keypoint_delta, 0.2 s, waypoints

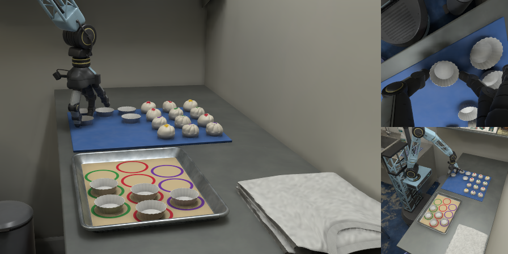R -351 487 1636, 1 100 3, 26 -3 97, 64, tips 0 -45 176, 30 124 157, 0 42 178, -30 124 158. Base. Camera 523, 1 30 95, 100 -3 0

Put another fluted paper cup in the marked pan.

R500484500501500505499500496t500500500i500496503m500498500r500497502 B500500500
